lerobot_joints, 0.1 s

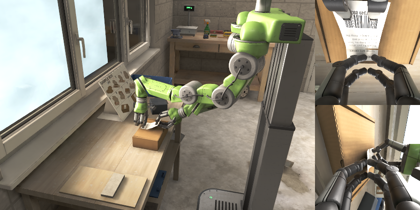R joints -45 -43 61 71 -32 -64 82, 490 -10 101, 85 -4 -53, 53 -2 85, 0, tips 19 -6 146, 18 6 146, -18 6 146, -18 -6 146. L joints -22 23 45 24 33 -109 -36, 594 -3 80, 5 1 -100, 5 100 1, 9, tips 18 16 144, 18 -9 143, -18 -8 143, -18 8 143. Torso joints 716. Base. Camera 191 1238 822, 22 -88 -43, -97 -24 0
{"right_j1.pos": -44.9, "right_j2.pos": -42.9, "right_j3.pos": 61.4, "right_j4.pos": 71.3, "right_j5.pos": -32.4, "right_j6.pos": -64.4, "right_j7.pos": 81.8, "right_grip.pos": 0, "right_thumb_x.pos": 18.7, "right_thumb_y.pos": -5.8, "right_thumb_z.pos": 145.7, "right_index_x.pos": 18.4, "right_index_y.pos": 5.8, "right_index_z.pos": 145.8, "right_middle_x.pos": -18.4, "right_middle_y.pos": 5.6, "right_middle_z.pos": 146.4, "right_ring_x.pos": -18.4, "right_ring_y.pos": -5.6, "right_ring_z.pos": 145.8, "left_j1.pos": -22.0, "left_j2.pos": 23.4, "left_j3.pos": 44.6, "left_j4.pos": 23.8, "left_j5.pos": 33.3, "left_j6.pos": -108.8, "left_j7.pos": -35.8, "left_grip.pos": 7, "left_thumb_x.pos": 18.4, "left_thumb_y.pos": 15.9, "left_thumb_z.pos": 144.1, "left_index_x.pos": 18.4, "left_index_y.pos": -9.1, "left_index_z.pos": 142.9, "left_middle_x.pos": -18.4, "left_middle_y.pos": -8.0, "left_middle_z.pos": 142.9, "left_ring_x.pos": -18.4, "left_ring_y.pos": 7.9, "left_ring_z.pos": 142.7, "t1.pos": 715.9, "forward.pos": 0.0, "left.pos": 0.0, "turn_left.pos": 0.0}

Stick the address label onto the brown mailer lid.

{"right_j1.pos": -44.8, "right_j2.pos": -43.1, "right_j3.pos": 61.7, "right_j4.pos": 71.5, "right_j5.pos": -32.0, "right_j6.pos": -64.5, "right_j7.pos": 81.4, "right_grip.pos": 0, "right_thumb_x.pos": 18.8, "right_thumb_y.pos": -6.9, "right_thumb_z.pos": 145.8, "right_index_x.pos": 18.4, "right_index_y.pos": 7.3, "right_index_z.pos": 145.8, "right_middle_x.pos": -18.4, "right_middle_y.pos": 7.2, "right_middle_z.pos": 146.4, "right_ring_x.pos": -18.4, "right_ring_y.pos": -7.2, "right_ring_z.pos": 145.8, "left_j1.pos": -22.1, "left_j2.pos": 22.8, "left_j3.pos": 43.7, "left_j4.pos": 24.3, "left_j5.pos": 33.1, "left_j6.pos": -107.1, "left_j7.pos": -36.4, "left_grip.pos": 20, "left_thumb_x.pos": 18.4, "left_thumb_y.pos": 20.8, "left_thumb_z.pos": 146.7, "left_index_x.pos": 18.4, "left_index_y.pos": -19.9, "left_index_z.pos": 146.4, "left_middle_x.pos": -18.4, "left_middle_y.pos": -20.0, "left_middle_z.pos": 146.3, "left_ring_x.pos": -18.4, "left_ring_y.pos": 19.8, "left_ring_z.pos": 146.1, "t1.pos": 715.2, "forward.pos": -0.1, "left.pos": -0.1, "turn_left.pos": 0.0}
